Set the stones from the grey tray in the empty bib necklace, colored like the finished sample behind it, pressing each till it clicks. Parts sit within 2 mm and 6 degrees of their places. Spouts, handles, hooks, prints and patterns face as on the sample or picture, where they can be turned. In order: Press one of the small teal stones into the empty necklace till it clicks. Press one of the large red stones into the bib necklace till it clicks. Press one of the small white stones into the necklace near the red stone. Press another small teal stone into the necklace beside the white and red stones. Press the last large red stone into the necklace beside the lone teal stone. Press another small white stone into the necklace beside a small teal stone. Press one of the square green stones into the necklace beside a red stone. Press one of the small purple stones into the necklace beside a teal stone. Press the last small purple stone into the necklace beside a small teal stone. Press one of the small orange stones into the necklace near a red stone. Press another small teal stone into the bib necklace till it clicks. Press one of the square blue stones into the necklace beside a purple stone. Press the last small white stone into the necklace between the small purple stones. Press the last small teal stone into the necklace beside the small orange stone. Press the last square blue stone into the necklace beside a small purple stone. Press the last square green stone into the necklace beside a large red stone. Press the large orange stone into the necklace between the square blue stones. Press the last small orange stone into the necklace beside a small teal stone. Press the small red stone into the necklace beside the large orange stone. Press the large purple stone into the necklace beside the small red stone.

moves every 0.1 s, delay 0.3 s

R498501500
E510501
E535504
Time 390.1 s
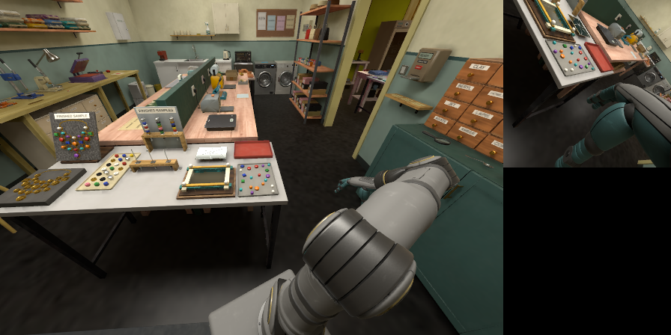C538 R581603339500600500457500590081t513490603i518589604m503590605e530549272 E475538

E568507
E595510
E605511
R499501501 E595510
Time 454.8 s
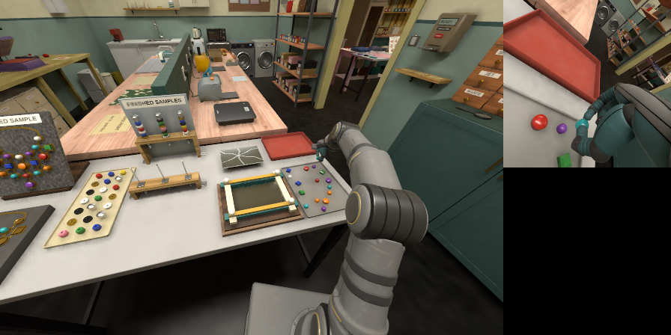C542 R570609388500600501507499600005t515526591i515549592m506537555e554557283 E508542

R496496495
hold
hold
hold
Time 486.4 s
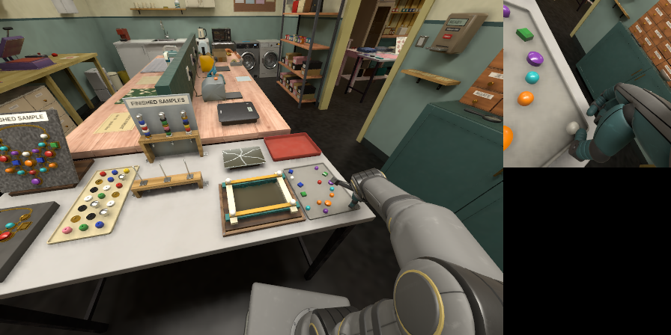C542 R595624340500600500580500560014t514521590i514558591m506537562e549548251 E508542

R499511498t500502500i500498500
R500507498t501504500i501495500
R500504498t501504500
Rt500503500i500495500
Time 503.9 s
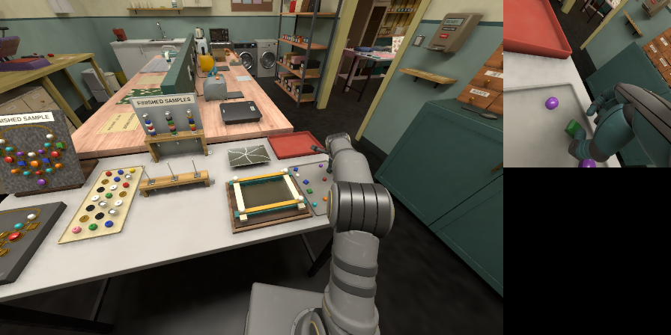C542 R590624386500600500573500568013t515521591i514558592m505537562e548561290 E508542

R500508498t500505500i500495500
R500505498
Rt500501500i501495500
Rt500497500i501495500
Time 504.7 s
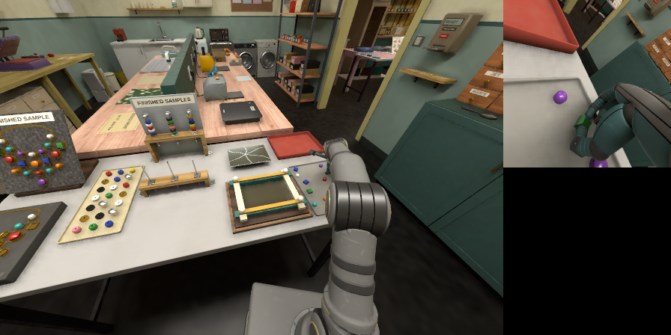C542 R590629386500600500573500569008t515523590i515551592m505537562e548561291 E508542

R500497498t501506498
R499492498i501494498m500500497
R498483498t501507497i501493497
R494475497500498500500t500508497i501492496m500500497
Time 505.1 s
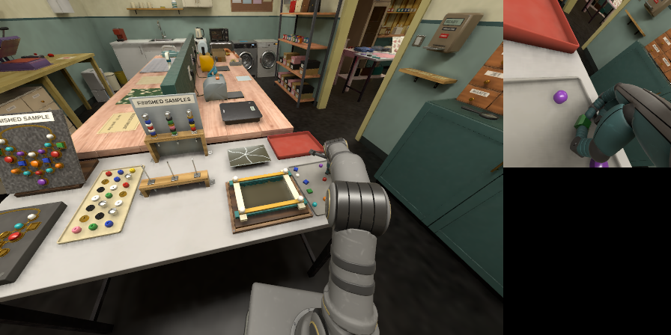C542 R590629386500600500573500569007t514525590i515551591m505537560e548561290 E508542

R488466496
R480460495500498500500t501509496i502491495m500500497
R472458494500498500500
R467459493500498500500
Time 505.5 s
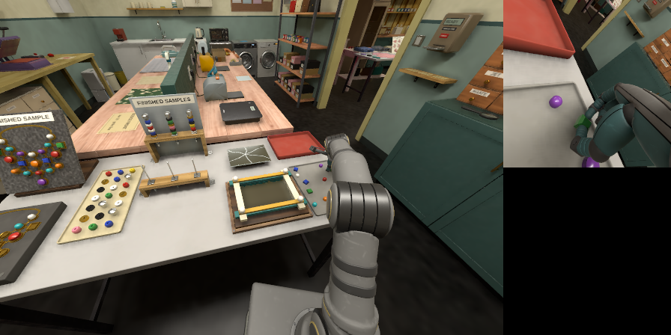C542 R588622385500600500572500570007t515525590i515551592m505537557e548559288 E508542

R463462492500498500500i501491496m500501498
R461464492500498500500
R462467492500498500500
R466469492500498500500
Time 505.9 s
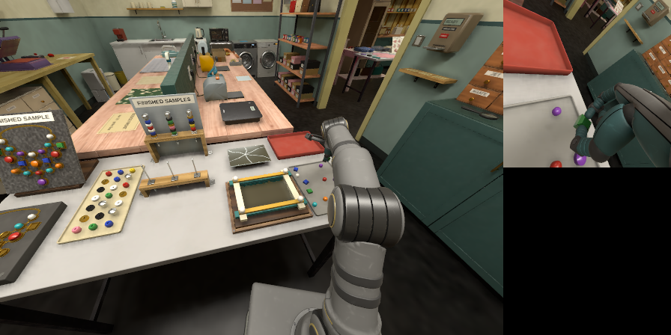C542 R576604383500600500570500572007t515525591i515551592m505537554e545556282 E508542

R473474493500498500500
R480479494
R489488496500499500500
hold
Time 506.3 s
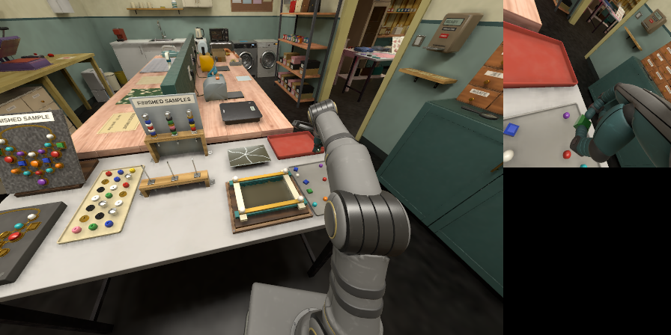C542 R564593382500600500568500573007t515525591i515551592m505538553e542554279 E508542

hold
hold
hold
hold
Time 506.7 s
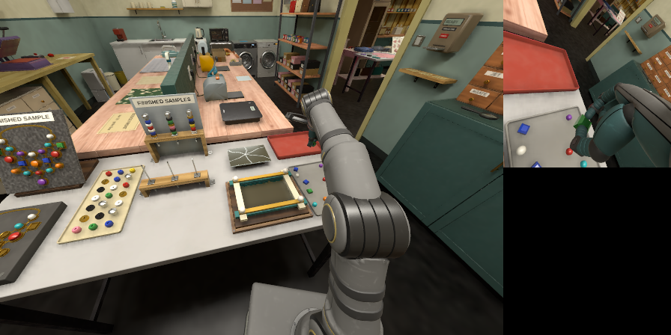C542 R560589381500600500567500574007t515525591i515551592m505538553e541554279 E508542

hold
hold
R501501498
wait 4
B501504504
B501511511
B502520518
B503528525
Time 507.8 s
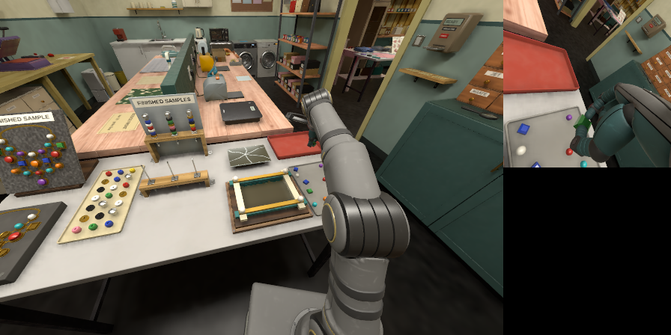C542 R560589381500600500567500574007t515525591i515551592m505538553e541554279 E508542

B504535533
B504542540
B505548546
B505554551
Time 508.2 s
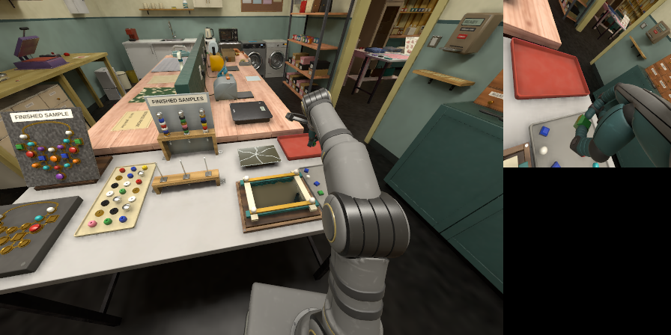C542 R560589381500600500567500574007t515525591i515551592m505538553e541554279 E508542

B505559556
R499501497 B505563560
B505567563
B505570565
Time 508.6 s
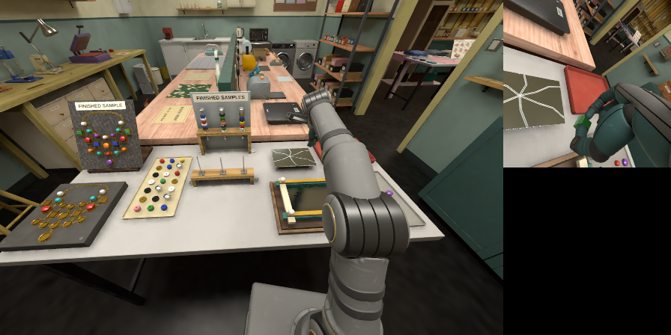C543 R560589381500600500567500574007t515525591i515551592m505538553e541554279 E508542

B505571567
B505571568
B505571567
B505570566
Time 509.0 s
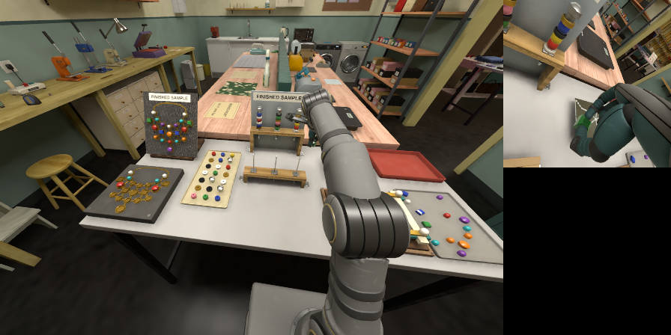C543 R560589381500600500567500574007t515525591i515551592m505538553e537554279 E508542

B505568564
B505565561
B505561557
B505555553
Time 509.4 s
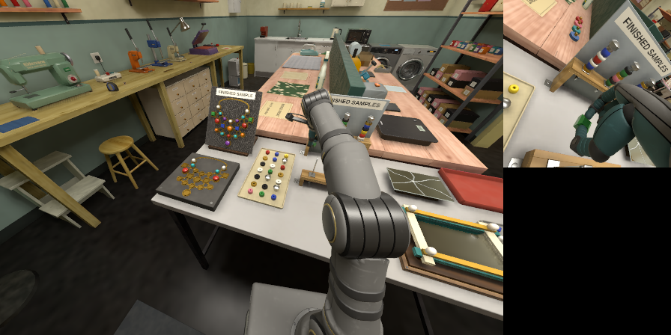C543 R560589381500600500567500574007t515525591i515551592m505538553e537554279 E508542

B504550548
B504544542
B504537535
B503529528
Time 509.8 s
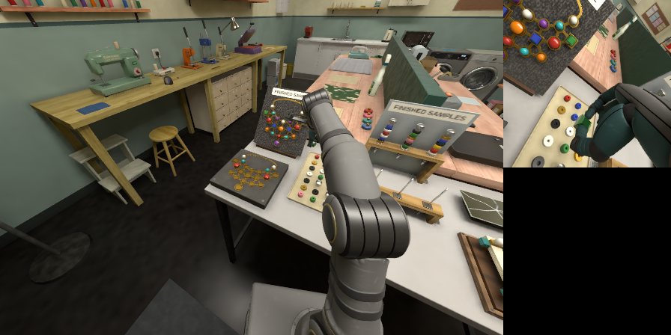C543 R560589381500600500567500574007t515525591i515551592m505538553e539554279 E508542

B502522521
B502514513
B501506506
hold
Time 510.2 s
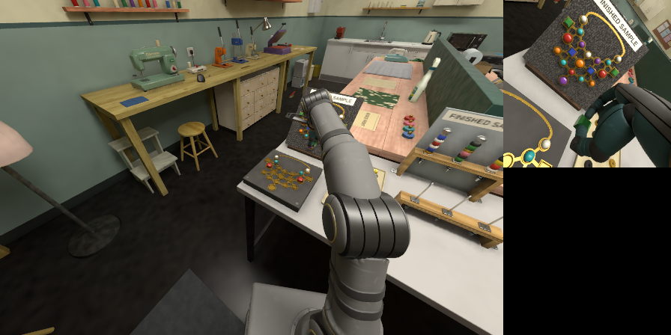C543 R560589381500600500567500574007t515525591i515551592m505538553e541554279 E508542

hold
hold
Rt500509496i502491495
hold
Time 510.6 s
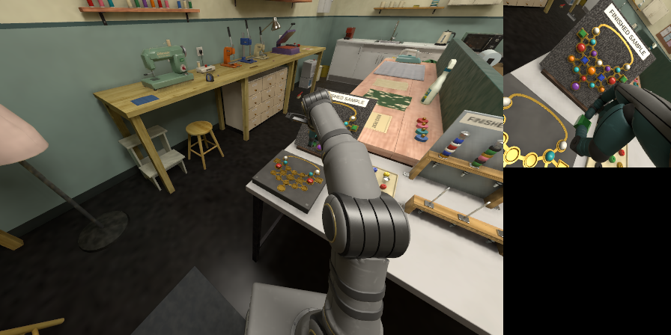C542 R560589381500600500567500574007t515525591i515551592m505538553e541554279 E508542

hold
R493508501
R485515506500499500500
R475523512500498500500
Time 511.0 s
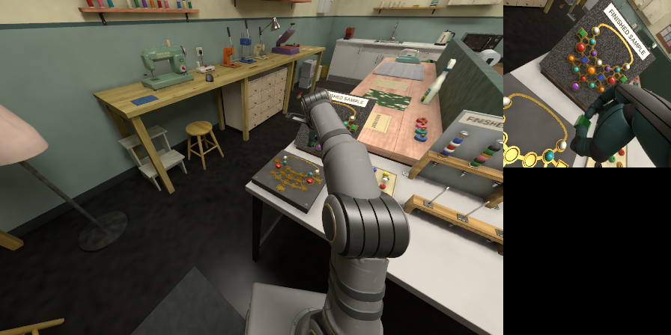C542 R560589381500600500567500574007t515525591i515551592m505538553e541554279 E508542

R469526516500498500500
R463530518500498500500
R461532519501498500500
R462534518501497500500
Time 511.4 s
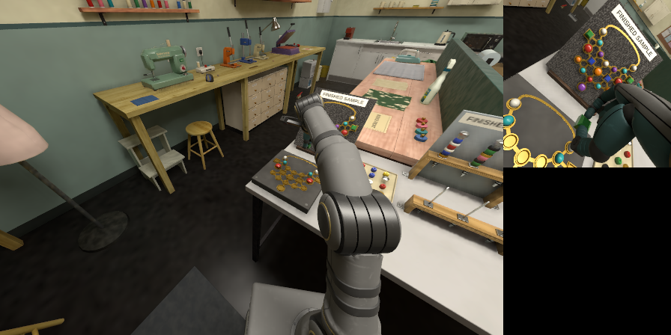C542 R554595385500600500566500575007t515525591i515551592m505538553e539556283 E508542

R466533517
R473531513500498500500
R481527508500498500500
R489520503
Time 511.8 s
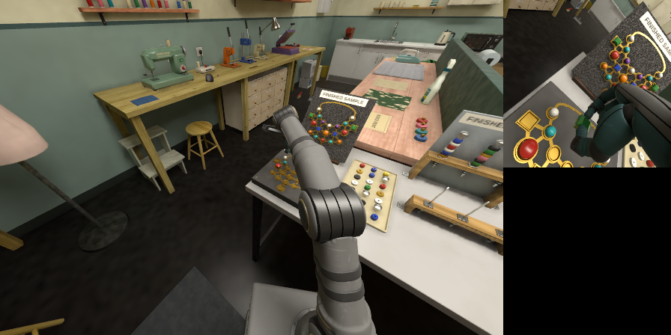C542 R539607392500600500564500577007t515525591i515551592m505538553e533563290 E508542

R495513500501498501500
R498507499
hold
hold
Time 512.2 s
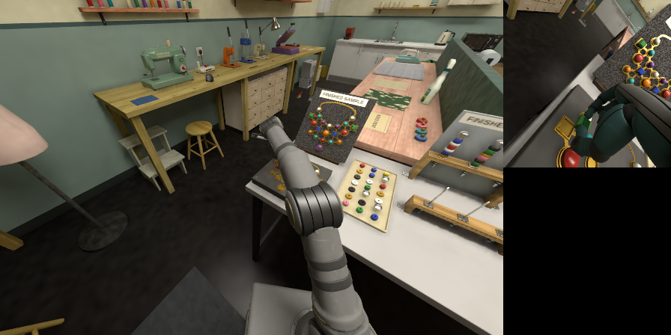C543 R532616396501600500562500578007t515525591i515551592m505538553e531566293 E508542

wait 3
R501500497
hold
hold
R501500497
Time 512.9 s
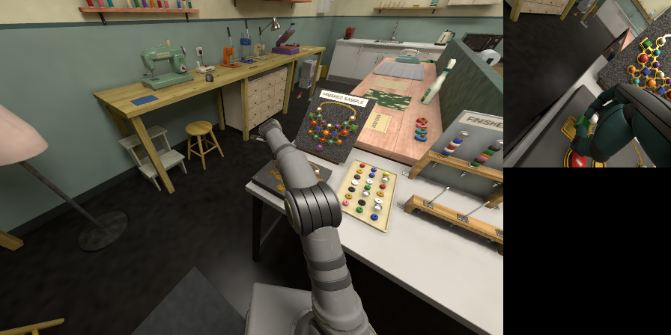C542 R532617396500600500561500579007t515525591i515551592m505538553e531566293 E508542

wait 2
R500506498500501500500t501511495i502489493
R500511498500502500500t502518491i503483489m500500501
R500512498t502522488i504480486
R500509497i504480485m501500500
R500508497t503523487i504479485m500500499
R501509497
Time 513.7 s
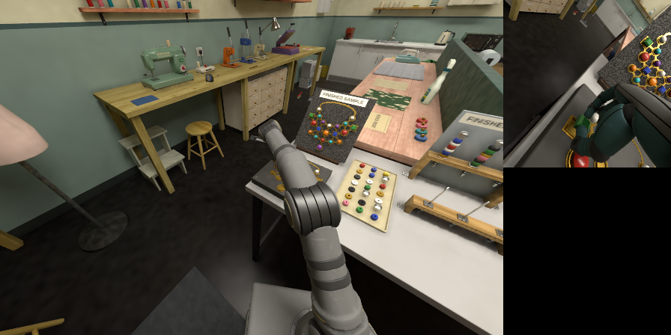C543 R531619397500600500562500578007t515525591i516551592m505538554e530567294 E508542

R501512497
R500515497
R500515498
hold
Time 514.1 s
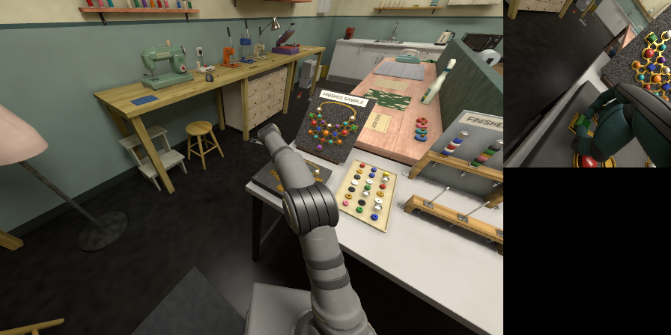C542 R531621397500600500562500578007t515525591i515551592m505538553e530567294 E508542

hold
R500508497t502517491i503483490
R500502497t501506498i501494498
R500500497t500499500i500500501
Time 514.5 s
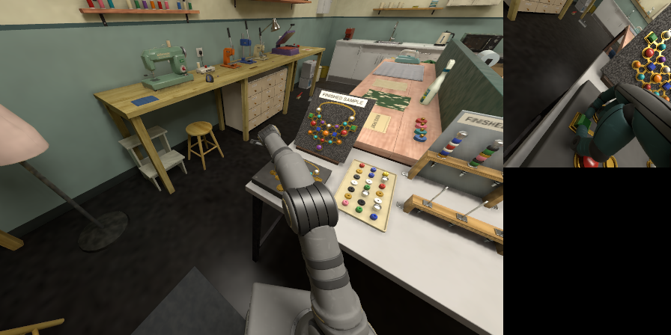C542 R531622398500600501563499578007t515525590i515551592m505538553e530567295 E508542

R500498497i500501500
R501495496t500498500i500503500
R502491494t500497500i500503499
R506485486500503500500t499496500i499505500m500500501
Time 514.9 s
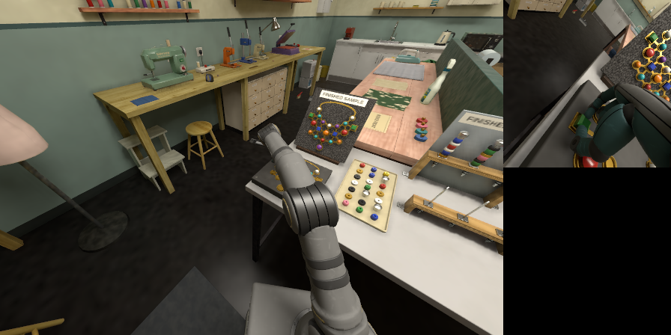C542 R531621397500600500563500578008t515524590i515552592m505538553e530567294 E508542

R510481476500505500500t499498500m500499505
R517480463500507499500i499503500m500498506
R522480453500508499500m500499506
R525482446500508500500m500500505
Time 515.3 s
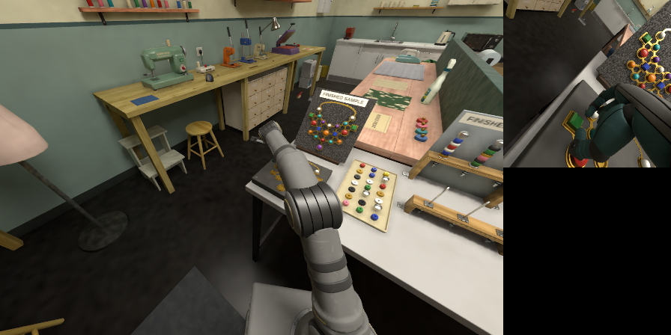C543 R533616393500600500565500576014t514521590i515557592m505537554e531563290 E508542

R526483443500508500500
R527485442500508500500
R527486443499508500500m500500501
R526487445499508500500
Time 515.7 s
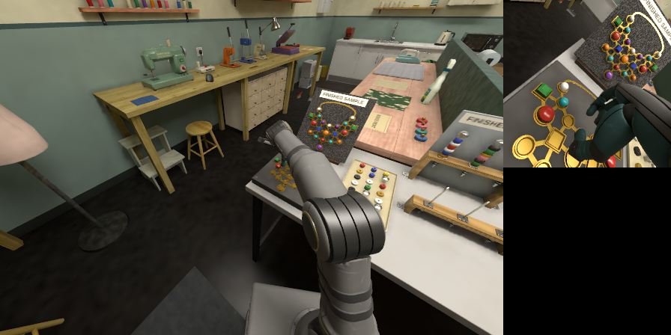C542 R542609375500600501572500569014t514521590i514558592m505536561e536553274 E508542

R524487449499507500500
R519488457499506500500
R515490466499505500500
R509495480499504500500
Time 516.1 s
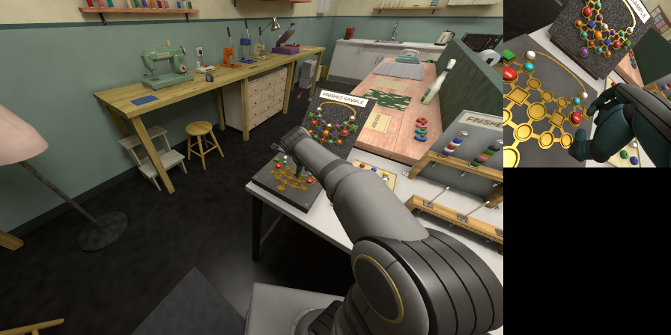C542 R552603353500600501579500562014t514521590i514558592m505536562e546548256 E508542

R504498490
hold
hold
hold
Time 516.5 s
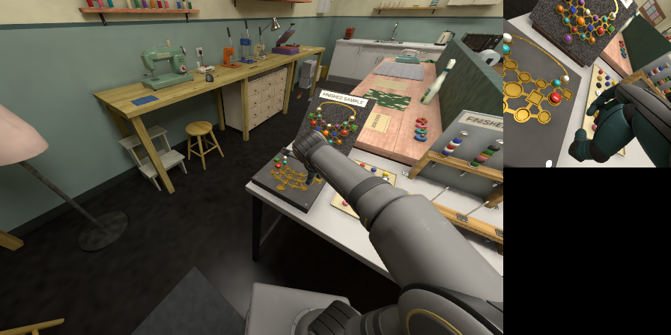C542 R555601346500600500581500558014t514521590i514558592m505536562e550548249 E508542

R500501499
hold
B499496496
B498489490
B497481483
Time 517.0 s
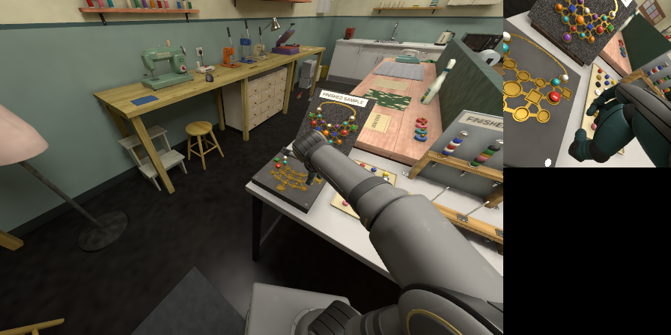C542 R555601346500600500581500558014t514521590i514558592m505536562e550548249 E508542

B497474476
B495466469
B493459463
B492453457
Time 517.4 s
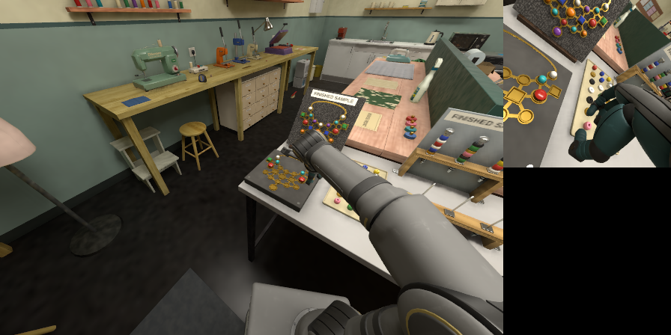C542 R555601346500600500581500558014t514521590i514558592m505536562e550547249 E508542

B491448451
B490443447
B489439443
B488435439
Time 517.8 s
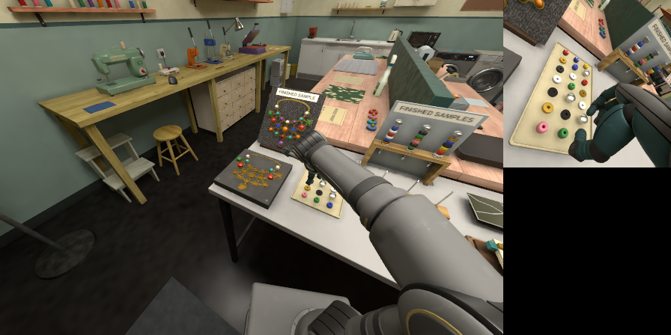C543 R555601346500600500581500558014t514521590i514558592m505536562e550547248 E508542

B487432437
B487430435
B486429434
B486429434
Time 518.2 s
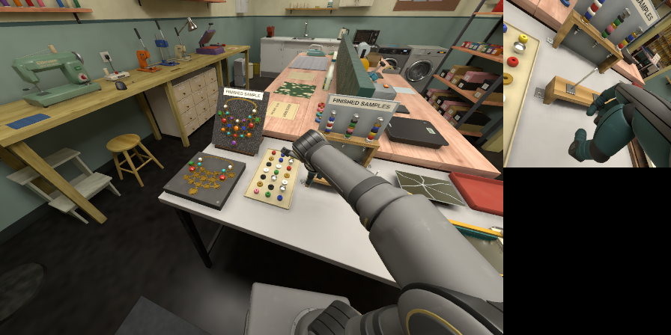C543 R555601346500600500581500558014t514521590i514558592m505536562e550548248 E508542

B487430435
B487432437
B488435439
B488438442
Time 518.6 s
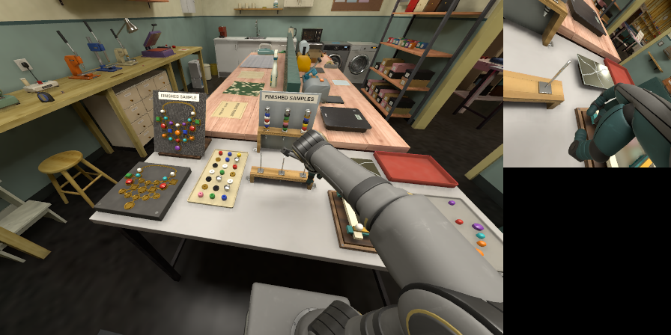C542 R555601346500600500581500558014t514521590i514558592m505536562e550548249 E508542

B489441445
B490446450
B492452455
B493458461
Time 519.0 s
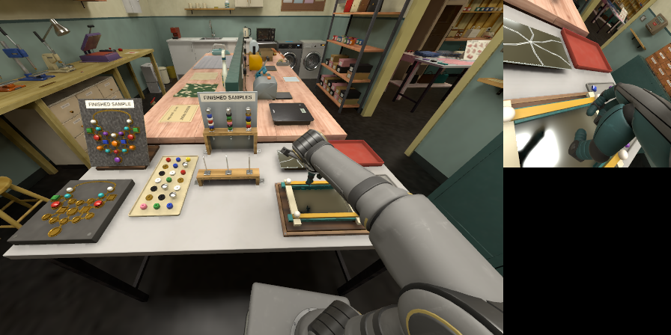C542 R555601346500600500581500558014t514521590i514558592m505536562e550548249 E508542

B494464467
B496471473
B497479480
B498487487
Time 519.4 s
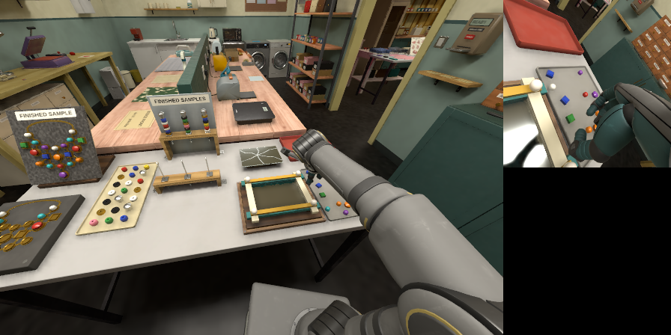C542 R555601346500600500581500558014t514521590i514558592m505536562e548548249 E508542

B499494495
hold
hold
hold
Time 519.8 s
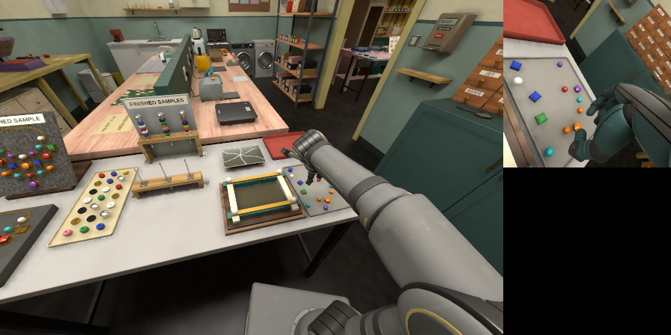C542 R555601346500600500581500558014t514521590i514558592m505536562e550548249 E508542

hold
R506508495500501500500
R511516492501502500500
R519524488501504500500
R523529485500504500500
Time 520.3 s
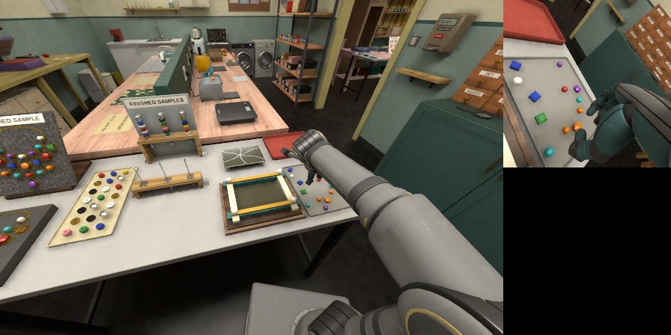C542 R555601346500600500581500558014t514521590i514558592m505536562e550548249 E508542

R526533484500504500500
R525534484500504500500
R521531487500505500500
R514527490500505500500
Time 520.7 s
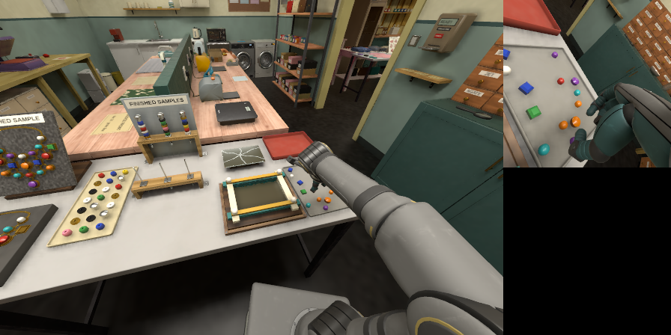C542 R562611342500600500584500554014t514521590i514558592m505536562e552548246 E508542

R508519493500504500500
R504512495500503500500
R502506497
hold
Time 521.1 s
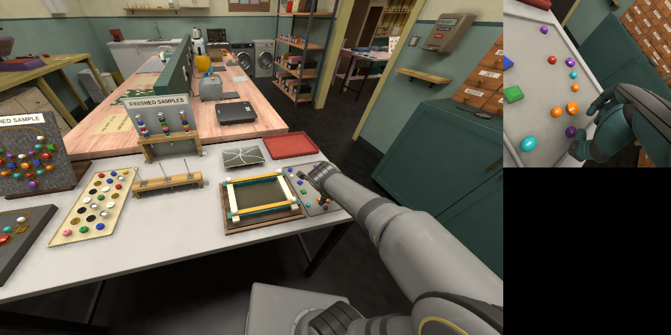C542 R569622338500600500587500549014t514521590i514558592m505536562e551548246 E508542

hold
hold
hold
hold
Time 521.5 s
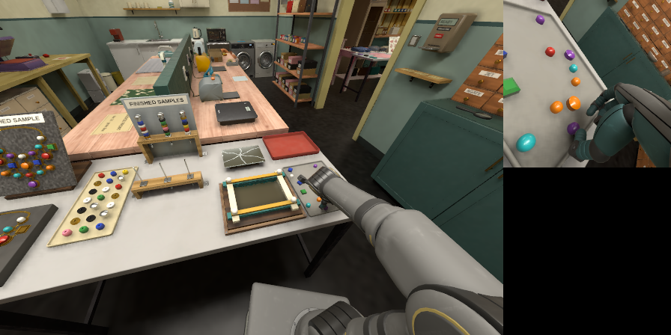C542 R570624338500600500588500547014t514521590i514558592m505536562e551548247 E508542

R499501499
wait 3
R500505498
R499510497
R499512497
R500510498t500503500i500497500
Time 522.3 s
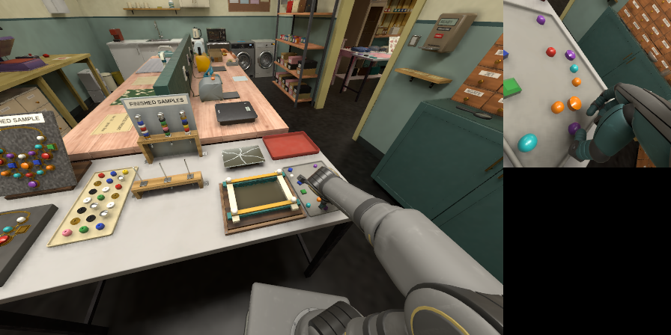C542 R570624338500600500588500547014t514521590i514558592m505536562e551548247 E508542

R501507498t501505500i501495500
R501505498i501495500
Ri500495500
Rt500502500i500495500
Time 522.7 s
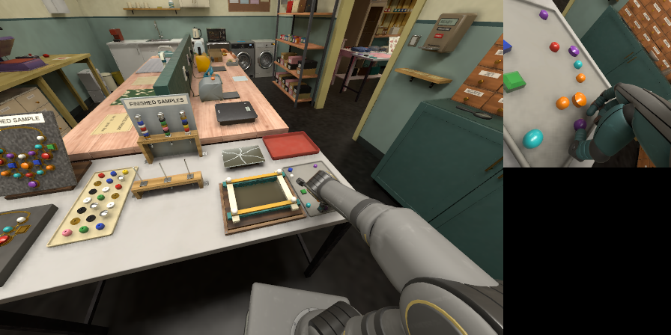C542 R570628338500600500588500547012t514522590i514556592m505536562e550548249 E508542

Ri501495500
Rt499498500i500499500
Rt500501499i501497498m500500499
R500500498t500502499m500500498
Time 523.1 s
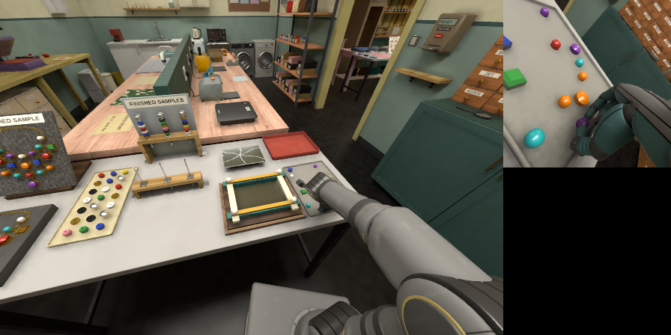C542 R570629338500600500588500547005t515526590i515551592m505536562e550548249 E508542

R499497498t501504498i501496498m500500497
R499491499500499500500t501504499i500496499
R495482501500494500500m500500498
R490473503500488500500t500505499i500495498m500500498
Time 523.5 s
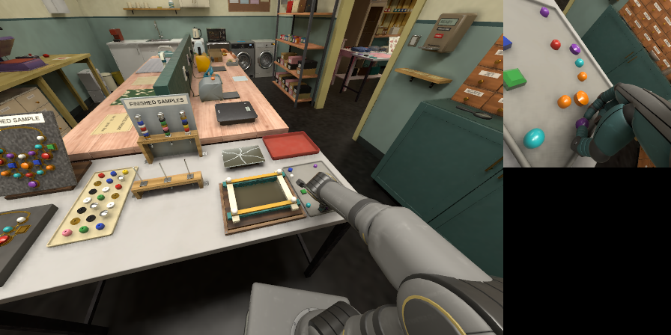C542 R570628338500600500588500547005t514525590i516550591m505536561e550548249 E508542

R480464508501485500500t500506498i501494497m500500498
R471460512500484500500t500507497i501493497m500500498
R464461515500484500500
R464465515500484500500t501509497i502492496m500500498
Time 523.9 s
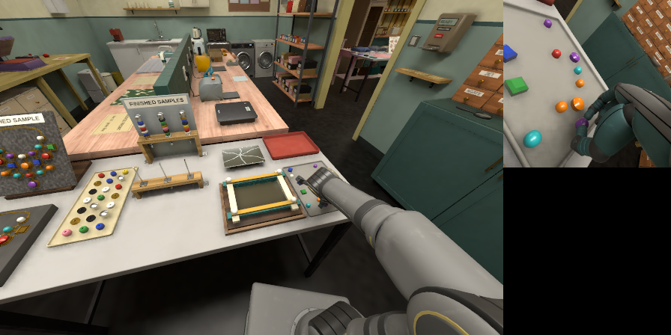C542 R567621339500600500583500556005t515526591i515549592m505536558e552548244 E508542

R469471513500486500500
R477477509500489501500t501510496i502490495m500501498
R487487505500494501500
R494495501
